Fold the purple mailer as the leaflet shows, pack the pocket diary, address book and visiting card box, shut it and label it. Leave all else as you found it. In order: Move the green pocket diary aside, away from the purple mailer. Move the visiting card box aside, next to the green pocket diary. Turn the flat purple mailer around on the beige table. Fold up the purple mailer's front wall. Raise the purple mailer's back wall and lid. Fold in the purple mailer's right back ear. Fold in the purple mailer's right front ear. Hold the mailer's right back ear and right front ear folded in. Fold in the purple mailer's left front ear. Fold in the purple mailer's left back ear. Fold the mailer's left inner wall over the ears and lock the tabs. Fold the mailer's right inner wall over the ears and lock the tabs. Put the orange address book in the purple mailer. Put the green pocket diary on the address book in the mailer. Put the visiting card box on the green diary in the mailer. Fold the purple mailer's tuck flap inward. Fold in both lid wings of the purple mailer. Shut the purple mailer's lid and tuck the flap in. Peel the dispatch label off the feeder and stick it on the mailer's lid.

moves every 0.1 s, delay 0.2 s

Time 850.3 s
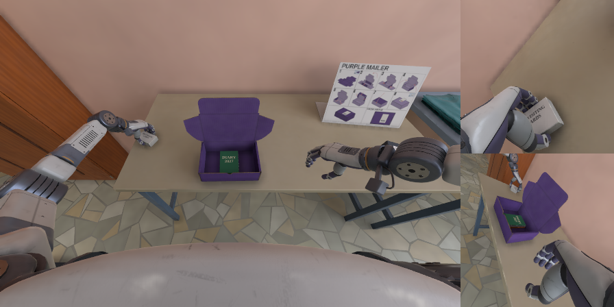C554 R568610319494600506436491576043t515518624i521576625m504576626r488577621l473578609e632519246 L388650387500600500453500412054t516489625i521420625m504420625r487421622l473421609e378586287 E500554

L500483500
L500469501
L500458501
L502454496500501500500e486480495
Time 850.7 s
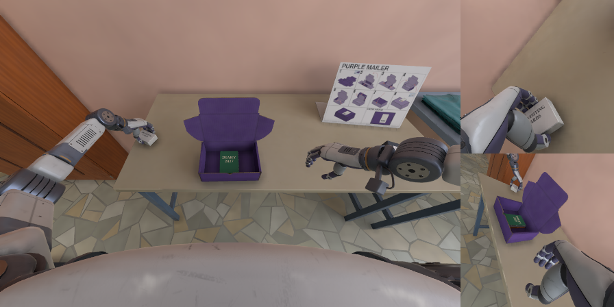C554 R568610319494600506436491576043t515518624i521576625m504576626r488577621l473578609e632519246 L388644387500600500453500412054t516489625i521420625m504420625r487421622l472422609e377584287 E500554

L508455489500504500500e484480490
L517465477500508500500e482485482
L528479465500512500500e481489475
L535491456499515499500
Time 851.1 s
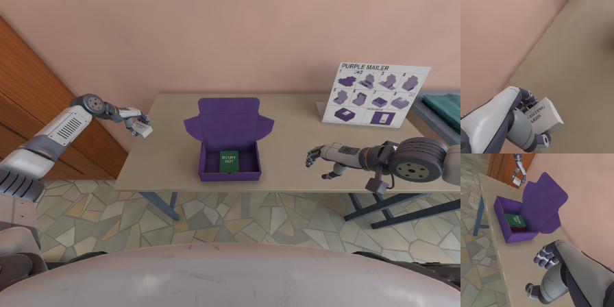C554 R568610319494600506436491576043t515518624i521576625m504576626r488577621l473578609e632519246 L391627384499600501449500414054t516489625i521420625m504420625r487421622l472422609e371577283 E500554

L539496453499516499500
L541498454499517499500
L543499456500517500500
L544499459500517500500
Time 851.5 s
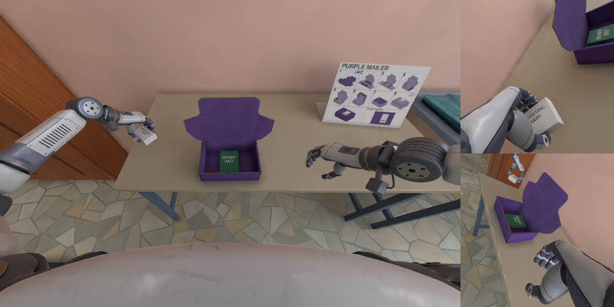C554 R568610319494600506436491576043t515518624i521576625m504576626r488577621l473578609e632519246 L406624366500600500432500426054t516489625i521420625m504420625r487421622l472422609e364574272 E500554

L545499461500518499500
L546499467499518499500
L548499473499518500500
L550499482499517500500
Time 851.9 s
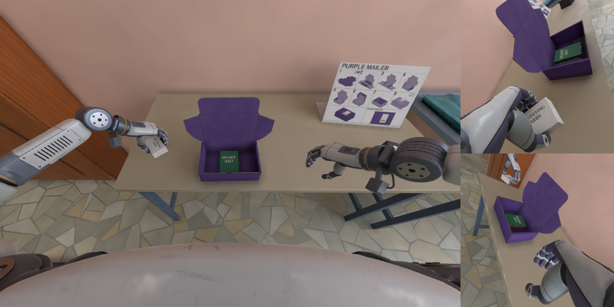C554 R568610319494600506436491576043t515518624i521576625m504576626r488577621l473578609e632519246 L423624351500600501417500445054t516489625i521420625m504420625r487421622l472422609e363573268 E500554

L550500491500517499500t498488499r501502499
L549500497500518499500
L548500500500518500500e524515534
L549500501500518500500e527513535
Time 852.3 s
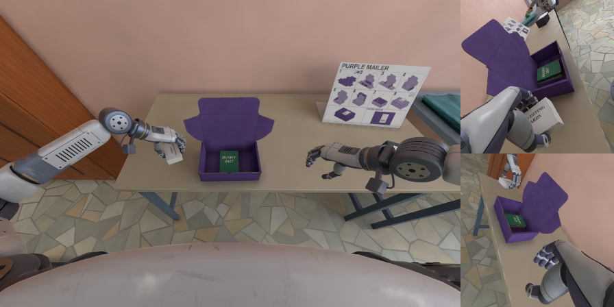C554 R568610319494600506436491576043t515518624i521576625m504576626r488577621l473578609e632519246 L443624346500600500406500466054t515489625i521421625m504420625r488421622l472421609e368579277 E500554

L550500501500517500500
L554500501500516499500
L557501501500514500500
L560503502500511500500
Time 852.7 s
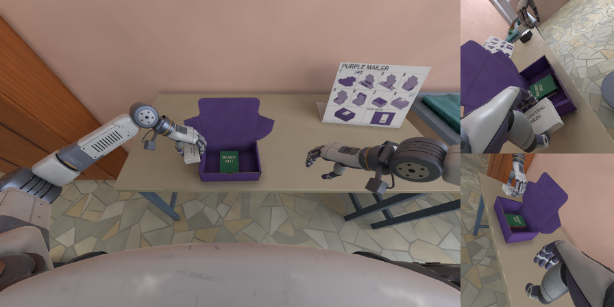C554 R568610319494600506436492576043t515518624i521576625m504576626r488577621l473578609e632519246 L463624346500600500401500489054t515489625i521421625m504420625r488421621l472421609e380585291 E500554

L560506503500506500500
L555513503
L546521504
L533527503
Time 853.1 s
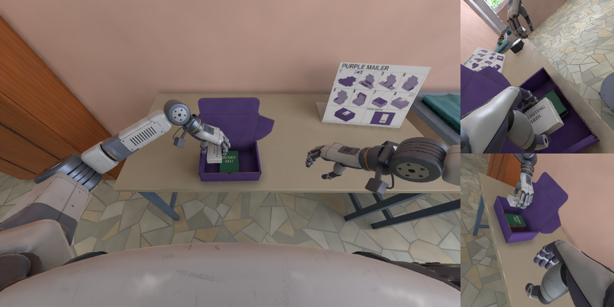C554 R568610319494600506436492576043t515518624i521576625m504576626r488577621l473578609e632519246 L486627347500600500400500499054t515489625i521421625m504420625r488421621l472421609e397590302 E500554

L518528502
L508526501
L502522500
L501514500e500502499
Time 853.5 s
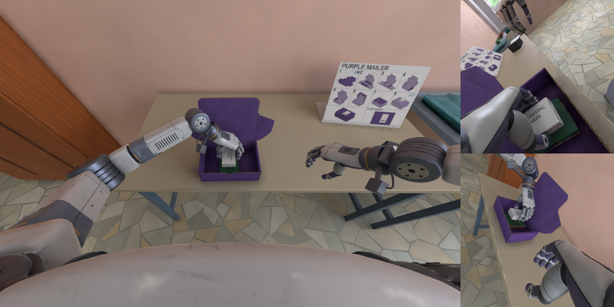C554 R568610319494600506436491576043t515518624i521576625m504576626r488577621l473578609e632519246 L495638348500600500400500499054t515489625i521421625m504420625r488421621l472421609e405595304 E500554

L500506500e499499500
hold
hold
hold
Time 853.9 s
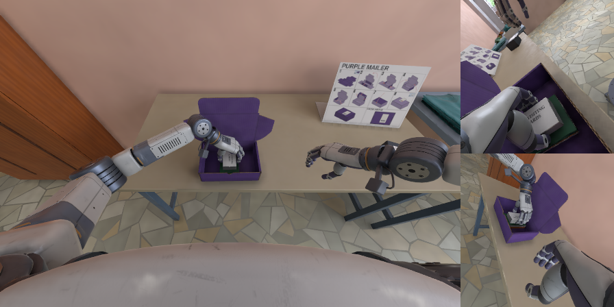C554 R568610319494600506436491576043t515518624i521576625m504576626r488577621l473578609e632519246 L495642348500600500400500499054t515489625i521421625m504420625r488421621l472421609e405596304 E500554

Lt500491499i500505500m500502500r500501500l501501500
L500500500t500497500i500502500m500501500l500501500
Lt500501500i500499500m500499500r500499500l500499500
Lt500503500i500497500m500497500r500497500l500497500
Lt500505500i500495500m500494500r500494500l500495500
Lt500514500i500485500m500486500r500485500l500484498
Lt500510500i500487500
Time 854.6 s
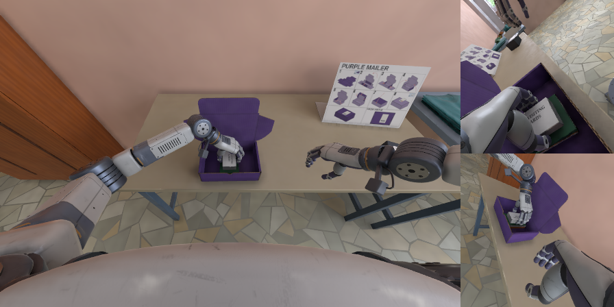C554 R568610319494600506436491576043t515518624i521576625m504576626r488577621l473578609e632519246 L495642348500600500400500499060t515492625i521417625m504417625r488418622l473418609e405596304 E500554

Lt500505500
Ll500497499
hold
hold
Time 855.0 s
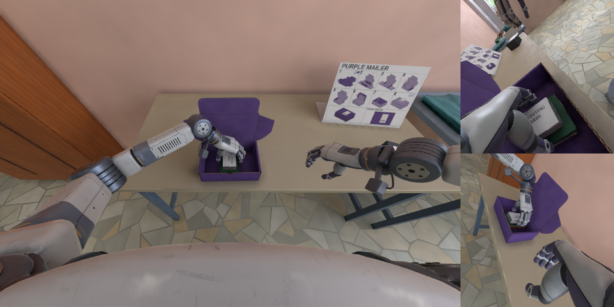C554 R568610319494600506436491576043t515518624i521576625m504576626r488577621l473578609e632519246 L495642348500600500400500499082t515502625i521405626m504405625r488405621l473405607e405596304 E500554

hold
Re505514492
Re508524487
Re509528486
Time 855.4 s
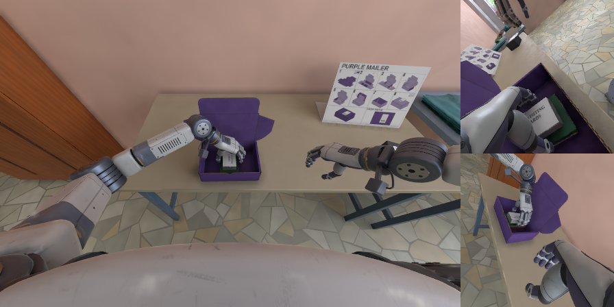C554 R569610319494600506436492576043t515518624i521576625m504576626r488577621l473578609e633521245 L495641348500600500400500499082t515502625i521405626m504405625r488405621l472403606e405596303 E500554

Re507523489
Re505521492
Re505519491
Re504517492
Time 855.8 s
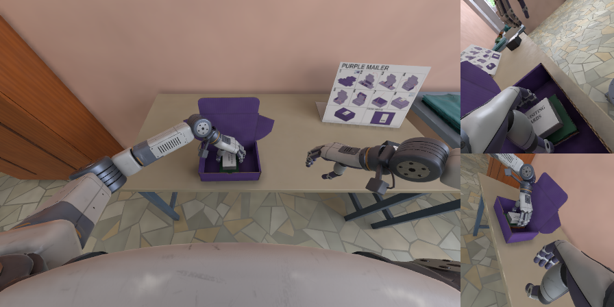C554 R568610319494600506436491576043t515518624i521576625m504576626r488577621l473578609e635530240 L495641349500600500400500499082t515502625i521405626m504405625r488405621l472403606e405596304 E500554

Re502516495
Re502514495
hold
Re501510497
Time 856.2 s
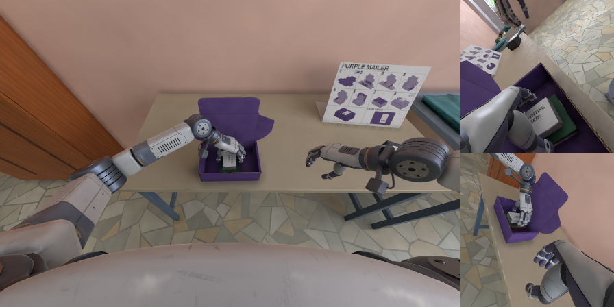C554 R568610319494600506436491576043t515518624i521576625m504576626r488577621l473578609e636537238 L495641348500600500400500499082t515502625i521405626m504405625r488405621l472403606e405596304 E500554

Re501511497
Re501512497
R499500501m500499500r500498500l500498500 L500499499t500497500i500504500m500505500r500505500l500503501
R491500506501499501500t500505500i500497500m500498500 L500491500t500490500i500511500m500511500r500511500l500509503
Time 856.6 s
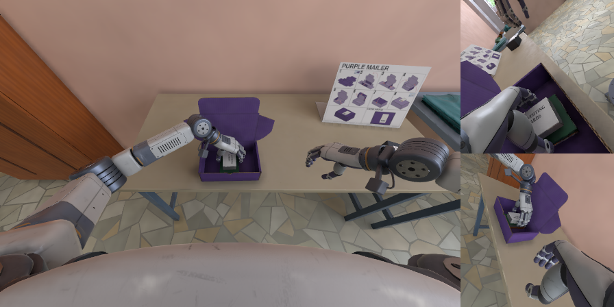C554 R568610319494600506436491576043t515518624i521576625m504576626r488577621l473578609e637541237 L495641348500600500400500499082t515502625i521405626m504405625r488405621l472403606e405596304 E500554

R480499513501497501500t500502500i500498500 L499480500t500490500r500505500
R468498521502496502500t500506499i500497499m500498499 L490470498t500492500i500504500m500505500r500505500l500506502
R459496528503496503500t500499500i501500500m499500500 L479466495t500498500i500502500m500502500r500503500
R454494530503496503500i500501500 L465471494t500501500
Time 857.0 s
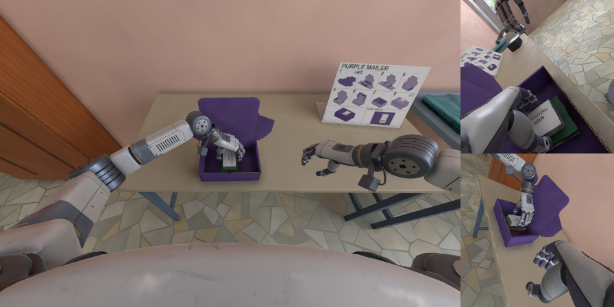C554 R561610323492599508433489574037t515521624i521573625m504574625r488575621l473576609e637548244 L494634348500600500400500499062t515492625i521415626m504415625r488412622l473412609e403594304 E500554

R452492530503496503500m500501500e488537554 L457479495t500494500i500505500m500503500l500501500
R452490530503497503500e483532555 L452489497500500502500t500499500i500501500m500501500
R453489530503498502500 L453495501500500504500t500491500i500504500m500502500
R453487528503499502500 L461498503499500504500t500502500i500498500m500499500
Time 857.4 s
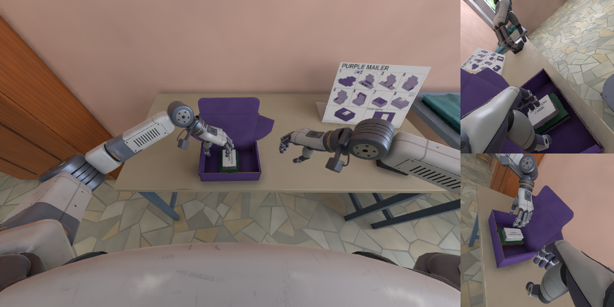C554 R543607335487599511430484570039t515520624i521574625m504574625r488575621l473576609e633563265 L479626346500600501400500499056t515489625i521418626m504417625r488416622l473414610e391588299 E500554

R453484526503500502500 L472499504499500503500
R456478522504504502500 L484500503
R461473517504509501500
R469470511503513501500
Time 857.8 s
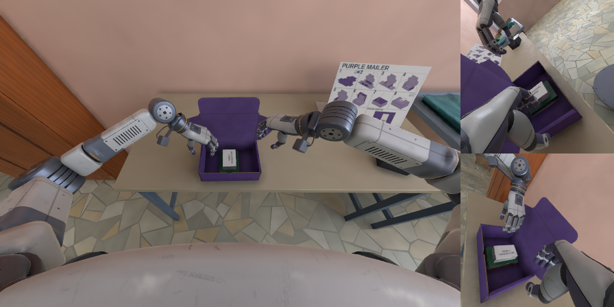C554 R524600346485598514431479569039t515520624i521574625m504574625r488575621l473576609e622571285 L466625347495600500400495499058t515490625i521416626m504417625r488416622l473414609e385585296 E500554

R477471507502515501500
R483473505502516501500
R486475504502517501500
R486476504502517501500
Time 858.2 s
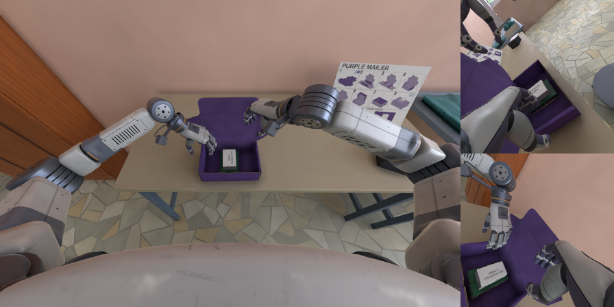C554 R514589350487597520446476581039t515520624i521574625m504574625r488575621l473576609e611572299 L466625347495600500400495499059t515490625i521416626m504416625r488416622l473414609e385585296 E500554

R486477504501517501500
R484478505501516501500e470487527
R483479507501516501500e468480527
R477480512502516500500e461478529
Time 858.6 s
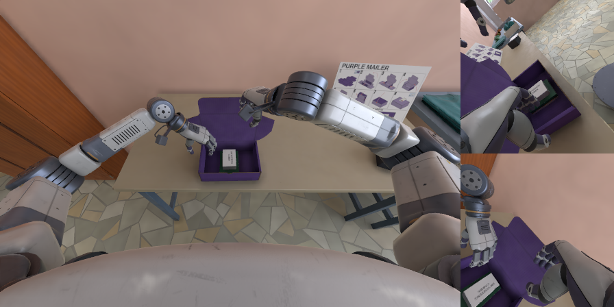C554 R509580351491597524466474590039t515520624i521574625m504574625r488575621l473576609e600570309 L466625347495600500400495499059t515490625i521416626m504416625r488416622l473414609e385585296 E500554

R471482518502516500500
R467486528501513499500
R466490536500510499500
R472494535500507499500
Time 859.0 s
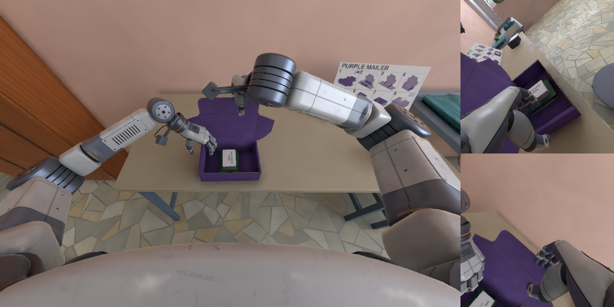C554 R499573358496596528486472595039t515520624i521574625m504574625r488575621l473576609e583563320 L466625347495600500400495499059t515490625i521416626m504416625r488416622l473414609e385585296 E500554

R479498527500504499500
R489499516
hold
hold
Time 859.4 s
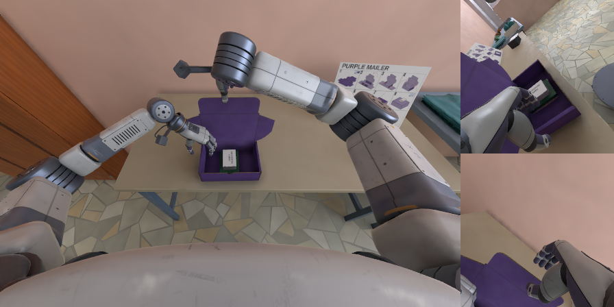C554 R490571369499596527492473596039t515520624i521574625m504574625r488575621l473576609e571560324 L466625347495600500400495499059t515490625i521416626m504416625r488416622l473414609e385585296 E500554

R501500500500500500500
hold
R500506500t500505500i500496500m500495500r500495500l500495500 L500506500
R500516501e503507498 L500518500500501500500
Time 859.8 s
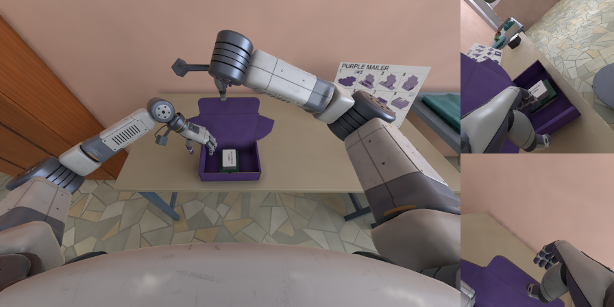C554 R490571370499596527492473596039t515520624i521574625m504574625r488575621l473576609e570560324 L466625347495600500400495499059t515490625i521416626m504416625r488416622l473414609e385585296 E500554

R501525501499501500500i500496500m500495500l500495500e503509498 L501531500
R501527501t500504500i500496500m500495500r500496500l500495500 L500541501
R500523500i500496500m500495500r500496500l500495500 L500544500
R500512500t500503500i500496500m500495500r500496500l500495500 L500539500e505511495
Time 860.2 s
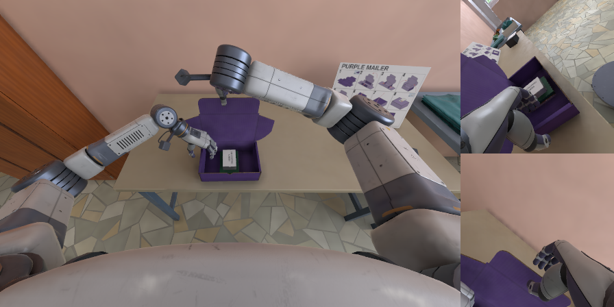C554 R490579370500596526493474596029t515525624i521569625m504568625r488569621l473570609e572563324 L466635347495600500400495500059t515490625i521416626m504416625r488416622l473414609e386589294 E500554

Rt500504500i500496500m500495500r500496500l500496500 L501532499
R500500500t500504500i500496500m500495500r500496500l500495500 L500525500
Rt500504500i500496500m500495500r500496500l500496500 L500518500
Rt500504500i500496500m500495500r500496500l500496500 L500510500
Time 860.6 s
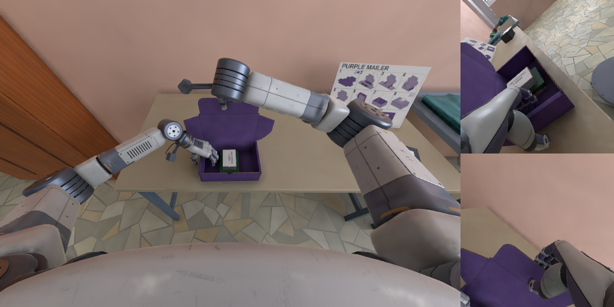C554 R490582370500596526493474596019t515529624i521564625m504561625r488564621l473564609e572565323 L466649347495600500400495500059t515490625i521416626m504416625r488416622l473414609e388594293 E500554

Rt500504500i500496500m500495500r500496500l500496500
R500501501t500504500i500496500m500495500r500496500l500496500 L498507500500500502500m500498500
Rt500504500i500495500m500495500r500496500l500495500
Rt499504500i500495500m500495500r500496500l500495500
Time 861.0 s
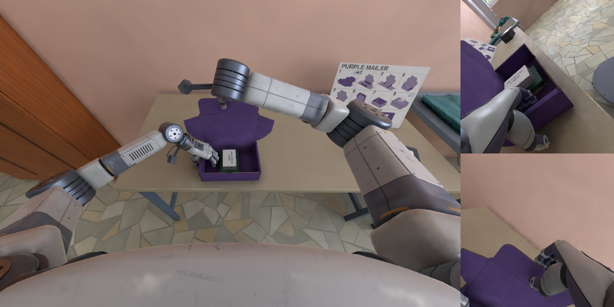C554 R490582370500596527493473596008t516534624i521559625m504556625r488559621l473559609e572565323 L467650348497600500400497500058t515490625i521417625m504417625r488416622l473414609e388594292 E500554

R500501500502500500500t499504500i500495500r500496500l500495500 L499507500
R500501499505500500500t500504500i500495500m500499500r500495500 Lm500498500
R500502496509500500500t500504499i500498499m500498499r500492500l500496500 Lm500498501
R500503493513500500500t502515494i500494497m500495497l501499500 Li499498500
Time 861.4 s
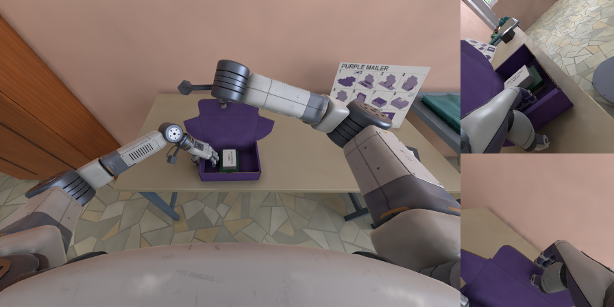C554 R490582370500596529493471595001t515537625i521553626m504552626r488554622l472554609e572565323 L467650348497600500400497500059t515490625i521417625m504416625r488416622l473414609e388594293 E500554

R500504491516500500500t503525489i499490495m500492496r500497499l501498499
R500505491518500500500t504528487i499489495r501495498l501497499
R500506491519500500500i499488495m501492496r501494497l501497499
R500507491519501500500r501495497 Li499497501
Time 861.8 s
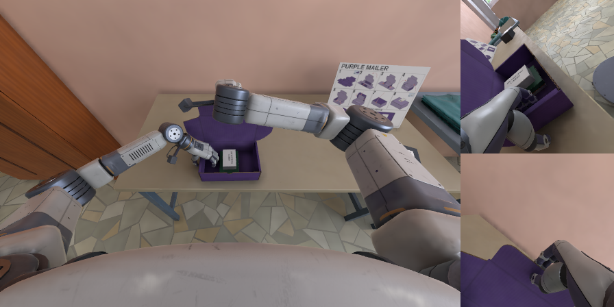C554 R490583367500588548492452587000t515539624i520552624m503551625r487551622l472554610e574568322 L467650348497600501400497500059t515490625i521417625m504416625r488416622l473414609e388595293 E500554

R500508492519501501500t503526488r501494497l502496498e501507498
R500509493519501501500e500508498
R500511493519501500500e499509498
R500512494519501500500
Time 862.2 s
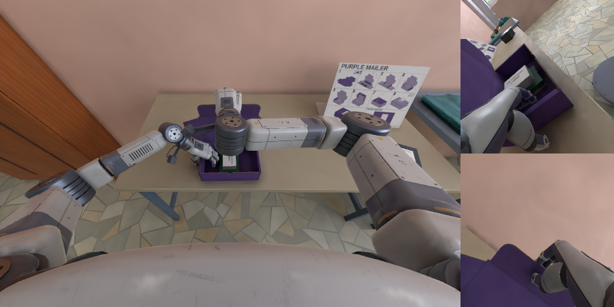C554 R490583364499572569492431572000t515539624i521552625m504551625r487552622l472556610e576571322 L466649348497600501400497500059t515490625i521417626m504416625r488416622l473414609e388594293 E500554

R500513494519501500500 Li500496500m501499501
R500514495519501501500
R500515496519501501500
R500516497519501501500e495522493
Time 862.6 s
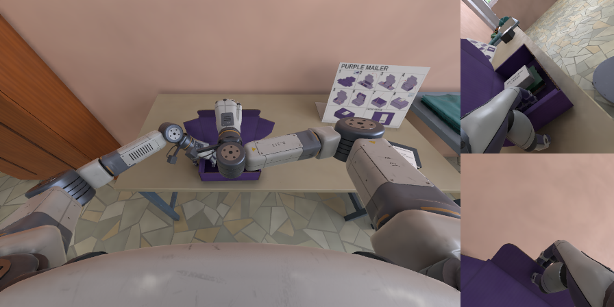C554 R490585360499552585492415552000t515540624i521553625m504552625r487552622l472555610e575575320 L466650348497600501400497499059t515490625i521417626m504416625r488416622l473414609e388594293 E500554

R500516498519501500500e497527490
R500517498518501500500e497531487
R499516499519500501500e497530487 Li499495499
R499516500519500501500e497528486 Lm500499500
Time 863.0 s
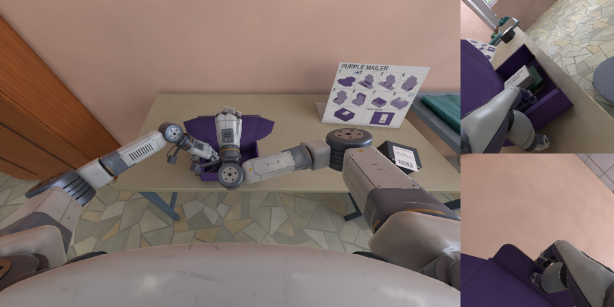C554 R490589358499529596492405529000t515540623i521553625m504552625r487551622l472554609e574584317 L466650348497600501400497499059t515490625i521417626m504416625r488416622l473414609e388595293 E500554

R499516501518500501500e496527486
R499514501517501501500e496525486 Li500497500
R499513501515500500500e495522487 Lm500499501
R499510501512500500500e496516490 Li500498501
